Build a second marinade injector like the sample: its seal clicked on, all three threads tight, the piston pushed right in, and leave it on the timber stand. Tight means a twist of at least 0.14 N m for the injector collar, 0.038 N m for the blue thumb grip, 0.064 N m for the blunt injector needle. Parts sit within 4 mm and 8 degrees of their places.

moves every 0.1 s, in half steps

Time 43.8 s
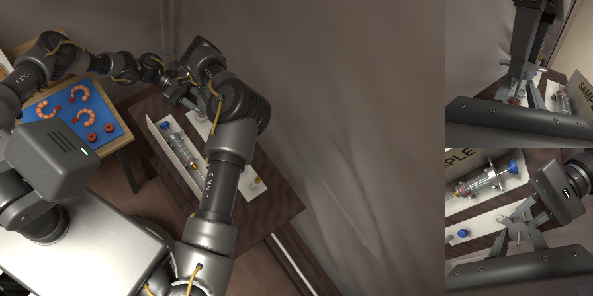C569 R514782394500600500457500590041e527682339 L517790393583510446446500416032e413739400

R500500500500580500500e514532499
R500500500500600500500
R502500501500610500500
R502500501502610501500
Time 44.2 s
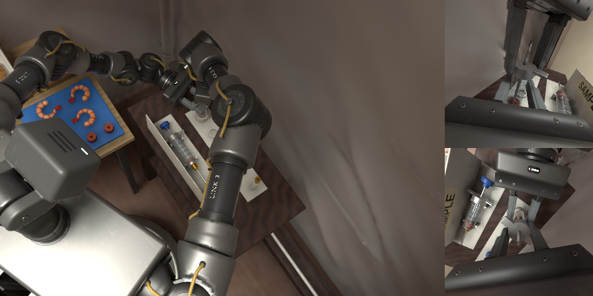C569 R514782394500600500523500597041e530688339 L517790393583510446446500416032e413739400

R501500498500612500500
R500500500500612500500
R500500500500610500500
R500500500500610500500e501510498
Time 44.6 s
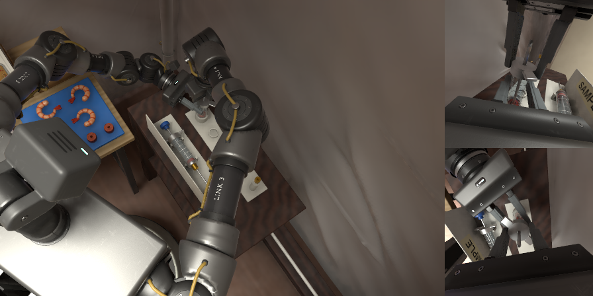C569 R515782395500600500587500550041e531694339 L517790393583510446446500416032e413739400

R501500498500612500500e503500499
R499500497500612500500e503498499
R498500499500614500500e500500500
R498500499500614500500e499500502
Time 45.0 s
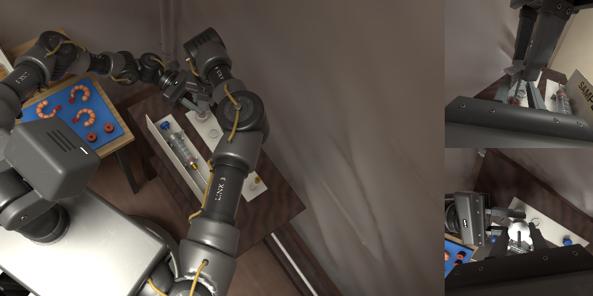C569 R515782394500600500596500471041e531694339 L517790393583510446445500416032e413739400

R498500499500612500500e499496502
R500500500499610502500e500498500
R500500500499612502500e499502502
R498500499500612500500e500502500
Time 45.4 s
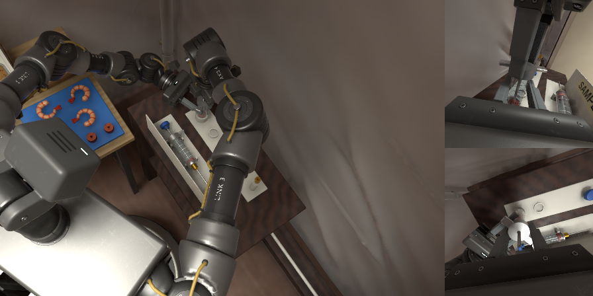C569 R515782394500600500544500410041e531694339 L517790393583510446446500416032e413739400

R498500499500612500500e501502503
R498500499500610500500e499500502
R500500500499610502500e499500502
R500500500499612502500e499500502
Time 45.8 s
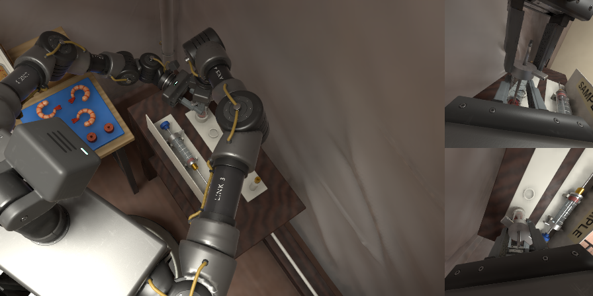C569 R515782394500600500465500406041e531694339 L517790393583510446446500416032e413739400

R500500500500614500500e500502500
R498500499500612500500e501500498
R500500500500612500500e499500497
R500500500500610500500e498498499
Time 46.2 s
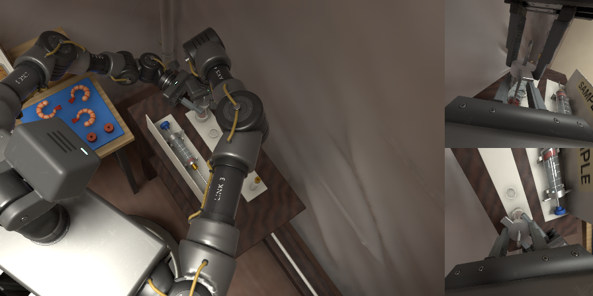C569 R515782394500600500407500462041e531694339 L517790393583510446446500416032e413739400

R500500500500612500500e499502502
R500500500500610500500
R500500500500592500500e500512496
R500500500500568500514
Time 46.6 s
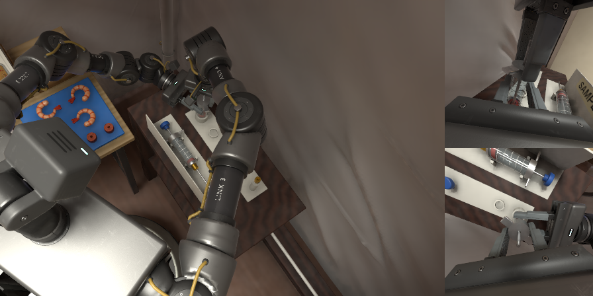C569 R514783394500600500407500536041e531695339 L517790393583510446446500416032e413739400

R500500500500538500510
hold
hold
R500498500500496500500
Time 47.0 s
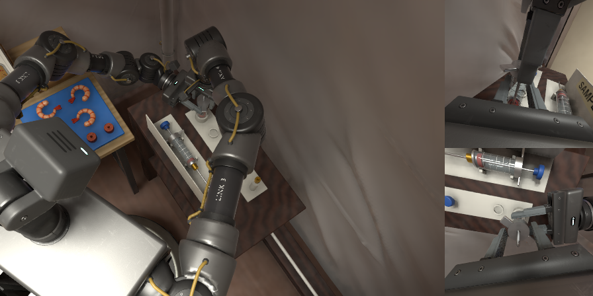C569 R514783394500600500414500552051e531696339 L517790393583510446446500416032e413739400

R500490500500476500500
R500480500502450501500e508466498
R500478500500420500500e505452499
R501482498500400500500e498456499 Le501500503
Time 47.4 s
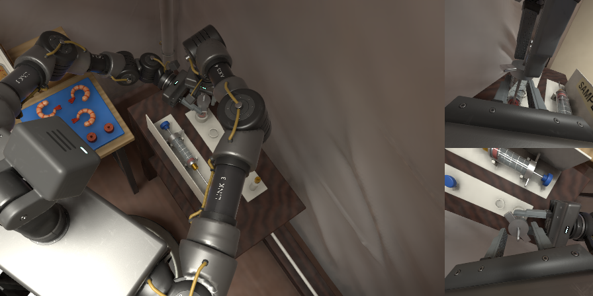C569 R515779395500600500402500520051e532690339 L517790393583510446446500416032e413739400

R499490497500392500500e497472498
R502492501500390500500
R501502498500392500500
R500500500500390500500
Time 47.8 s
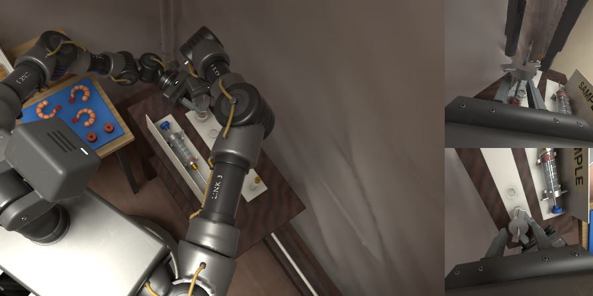C569 R515778394500600500417500444051e531685339 L517790393583510446446500416032e414739400

R500500500500390500500e493490500
R500500500500392500500e500500500
R500498500500390500500e504504500
R500498500500390500500e504502500
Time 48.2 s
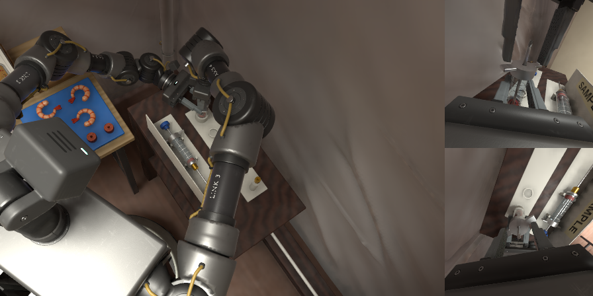C569 R514778394500600500483500401051e530684339 L517790393583510446446500416032e414739400

R500500500500390500500
R500500500500390500500e500498500
R500500500500390500500e504504500
R501502498500390500500e500504500
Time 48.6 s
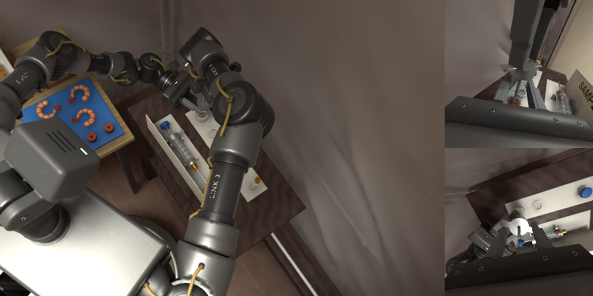C569 R514778394500600500560500420051e530684339 L517790393584510446446500416032e414739400

R502506501500390500500e499504502
R500514500500394500500e499510502
R500520500502410501500e504516500
R498522499500434500460e501522503
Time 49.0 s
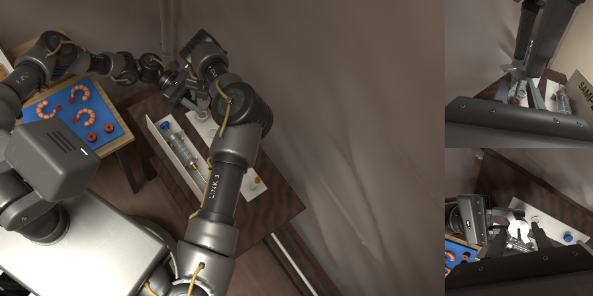C569 R515781394500600500598500482051e530686339 L517790393584510446446500416032e414739400

R500514500500462500460e501516503
R500506500500486500460
R500500500500498500460
R500500500500504500490
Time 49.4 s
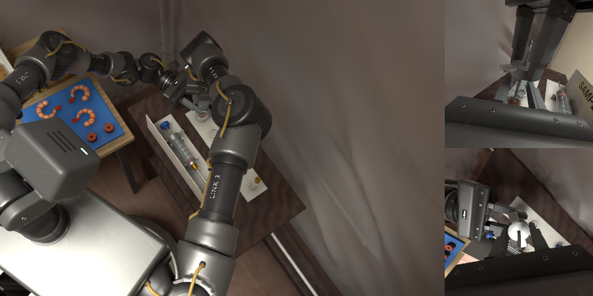C569 R515782394500600500600500499041e530688339 L517790393584510446446500416032e414739400

R500500500500526500490
R500500500500552500490
R500500500500578500500
R500500500500598500500
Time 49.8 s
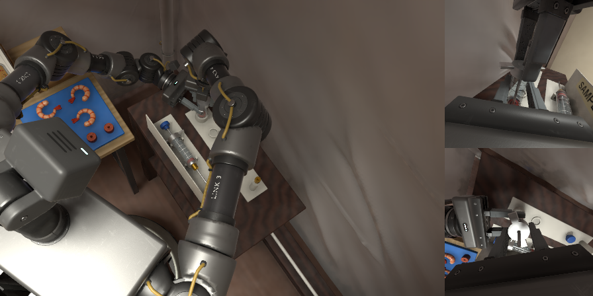C569 R515782394500600500594500465041e530690339 L517790393583510446446500416032e414739400

R500502500500608500500
R500502500500610500500e502518497
R500500500500608500500e501508498
R500500500500610500500e501502503
